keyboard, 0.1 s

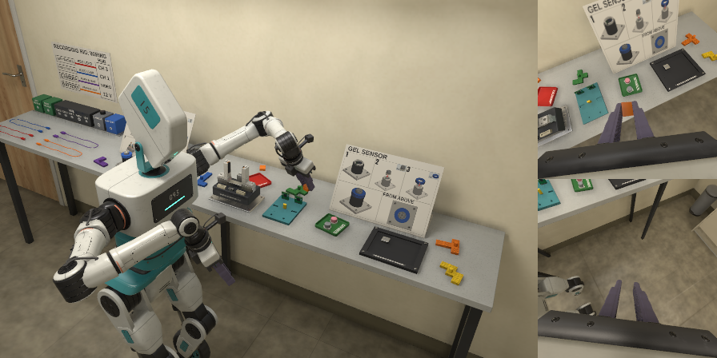R -104 968 1043, 40 90 18, 41 0 -91, 27. L 165 914 1488, 36 86 35, 70 0 -72, 23. Base. Camera 1178, 1 51 86, 100 -2 0

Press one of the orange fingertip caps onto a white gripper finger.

L> x22 B -26 0 -0.5
